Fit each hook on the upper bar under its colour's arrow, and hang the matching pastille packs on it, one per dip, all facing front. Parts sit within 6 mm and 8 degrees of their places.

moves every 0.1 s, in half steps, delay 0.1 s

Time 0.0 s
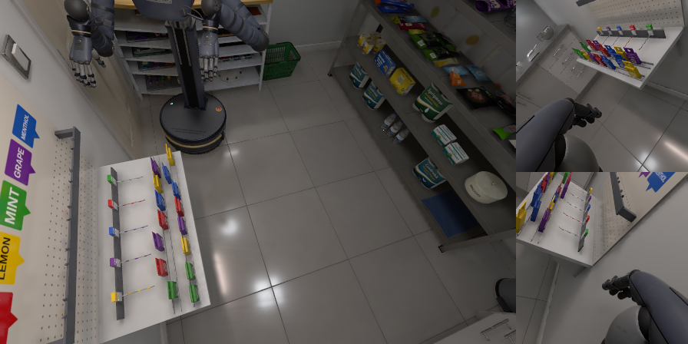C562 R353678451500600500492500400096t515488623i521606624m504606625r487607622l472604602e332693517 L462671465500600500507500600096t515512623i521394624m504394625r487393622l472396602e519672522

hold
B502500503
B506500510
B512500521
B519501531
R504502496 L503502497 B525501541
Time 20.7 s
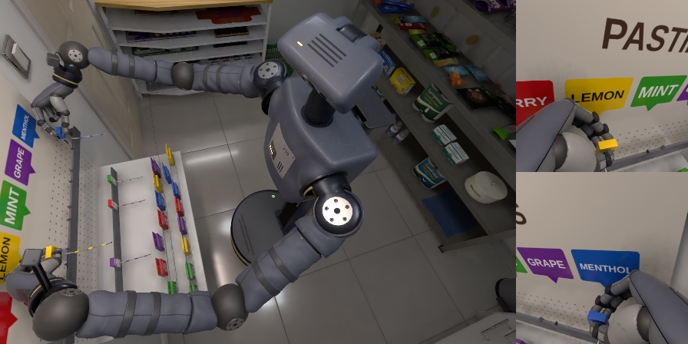C562 R368650358521571432405500470007t515536624i524558625m506558625r490543556l478542551e449650425 L395650272479571567595500530006t515464624i524442625m506442625r490458556l478458551e498658245

R500512500 L501510499500498500500
R500522500501500499500 L501518499503496500500
R500528500e506508506 L500526500
R500530500 L500530500
R500530500 L500532500
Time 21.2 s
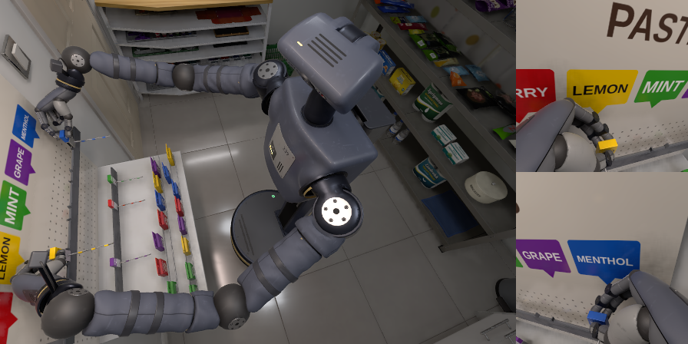C562 R367657359522571433405501470007t515536624i524558625m506558625r490543556l478542551e450652425 L395657272478570568595500532006t515464624i524442625m506442625r490458556l478458551e500661246

R501528499 L500528500
R501520499 L501522501
R501514501 L503518500
R500508500
R500502500
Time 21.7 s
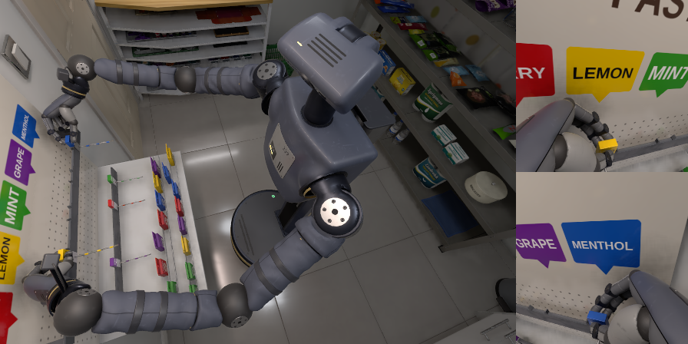C562 R368661358522571433405501470007t515536624i524558625m506558625r490543556l478542551e451654426 L395661272477570568595500532006t515464624i524442625m506442625r490458556l478458551e501664246

L500502500
hold
R500502500t501510497i499494499m500495498 Lt501490497i499506498m500505498r500499500
Rt500503499i500498499m500498499 L500504500t500497499i500502499m500502499
R500504500t500499500i500501500m500501500 Lt500501500i500499500m500499500r500501500
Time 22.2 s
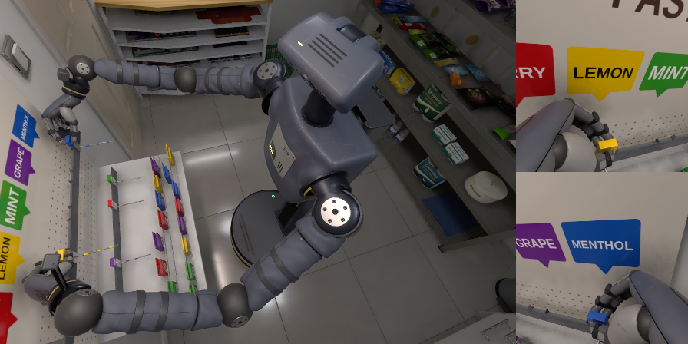C562 R368661358522571433405501470008t515535624i524558625m506558625r490543556l478542551e451654425 L395661272477570568595500532008t515465624i524442625m506442625r490458556l478458551e501664246

Rt500498500i500502500m500502500 L500506500t500502500i500498500m500498500r500501500
R500504500t500497500i500504500m500503500 Lt500503500i500497500m500497500
Rt500496500i500504500m500504500 Lt500504500i500496500m500496500
Rt500491500i500509500m500509500r500498504l500498504 L501496499t500509500i500490500m500491500r500501504l501502502
R501494504i500508500m500508500l500499503 L503494497t500508500l500501503
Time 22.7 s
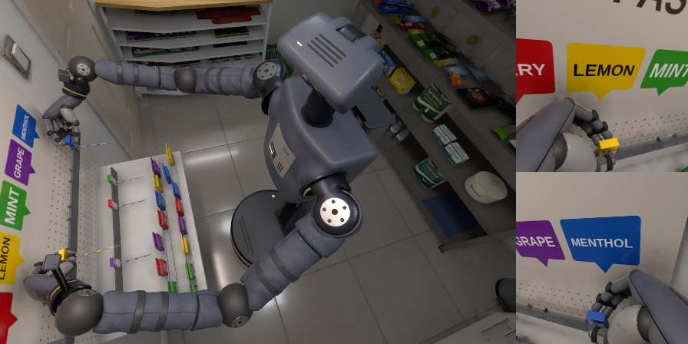C562 R368662358522571433405501470024t515528624i524566625m506566625r490542558l478540553e451655426 L395662271478570568595500532023t515472624i524434625m506434625r490459558l479459552e502664246

R501490510r500498507l501498506 L507490493r500501507l500502506
R501478521r500500504l501499504 L513482484
R506468531t500499500r500500504l501499504 L520470477t500501500r500500504l500500503
R514462540 L528460475r500500502l501500502
R528466542499500501500r500500502l500500502 L534456483r500500502
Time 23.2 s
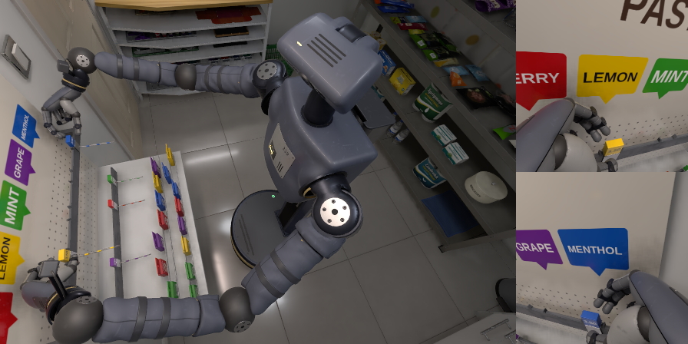C562 R369655366522571433405501470030t515524624i524569625m506569625r490541564l479539559e451652430 L400655267477570568595500532030t515476624i524430625m506431625r490460565l478461558e503663243

R551486537496498501500 L533466513
R572510530494498500500r500499501 L530480544l500500501
R585534526r500499501 L521502575
R588550526e573530579 L515518592e501524518
R586560524e578520578 L507534598500502500500
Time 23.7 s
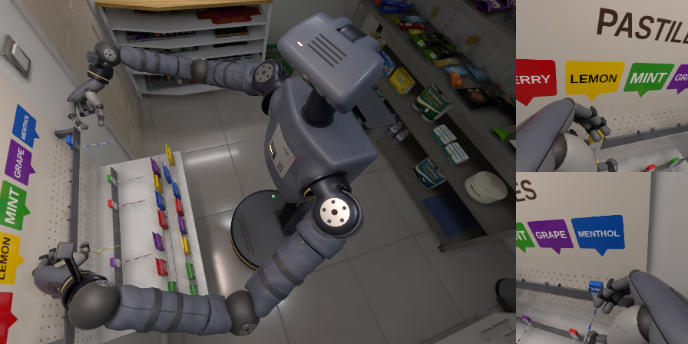C562 R387660373521569431405499470030t515524624i524569625m506569625r490540566l478539560e466659447 L406653280477570568595500532030t515476624i524430625m506431625r490460566l478461559e505666243

R586562521 L500548591
R585562517 L493562583499500501500
R581560516501500499500 L489570576
R564550510503500500500 L489574574499498501500
R544534504503500500500 L490578569499498504500
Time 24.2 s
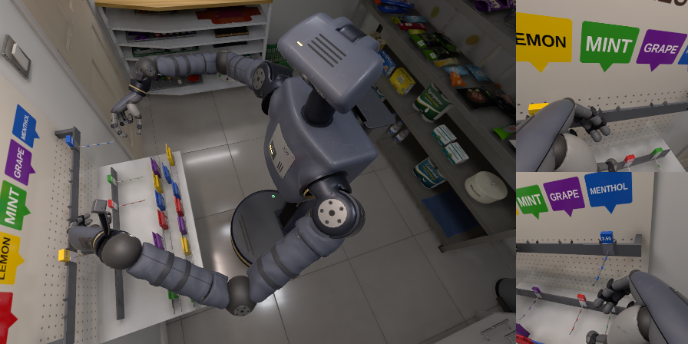C562 R409676378521570432405499470030t515524624i524569625m506569625r490540566l478539560e485660464 L404671304476571567595501532030t515476624i524430625m506431625r490460566l478461559e505676253

R523518500 L487582564499498504500
R507506499501500499500 L482586555499498501500e504524530
L472588545e496506521
L460590537e489502528
L453588532500500500500
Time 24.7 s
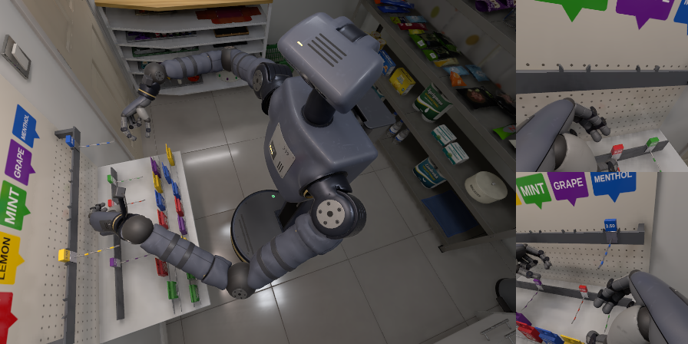C562 R411677378521571432404500470030t515524624i524569625m506569625r490540566l478539560e487658466 L397692316475571566594503533030t515476624i524430625m506431625r490460566l478461559e505681262

L449586528499502499500
L448580524500502497500
L449574520501502499500
L458560514501502499500
L469542508e469474531
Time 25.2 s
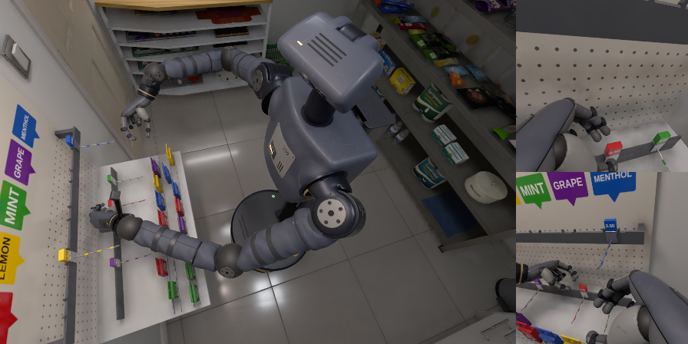C562 R411678378521571432404500470030t515524624i524569625m506569625r490540566l478539560e487658466 L384714323478571567595500530030t515476624i524430625m506431625r490460566l478461559e496678276

L484520504e482482513
L494506500
hold
hold
hold
hold
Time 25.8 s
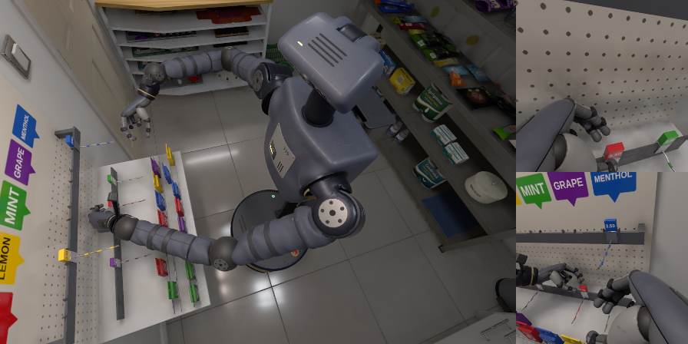C562 R411678378521571432404500470030t515524624i524569625m506569625r490540566l478539560e487659466 L383716323478571567595501530030t515476624i524430625m506431625r490460566l478461559e494675277

L499508507t500496500i500505500m501505500
L497514514500502503500
L496516518t500496500i500505500m500505500e494492511
L494514514500500503500t500496500i500505500m500505500e492490506
R500500500 L497510508t500496500i500505500m500505500e494492503
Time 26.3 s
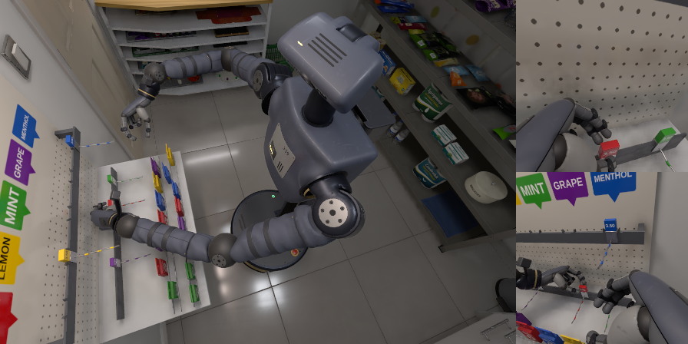C562 R411678378521571432404500470030t515524624i524569625m506569625r490540566l478539560e487659466 L381719327477571567595503530017t515470624i524437626m506438625r490460566l478461559e492674280

L500506503t500496500i500505500m500505500e497494500
Lt500496500i500506500m500505500e497494497
L500500500t500496500i500506500m500505500
L500502503t500496500i500502500m500500499e496494496
Lt500499500i499502499m500502499e496492496
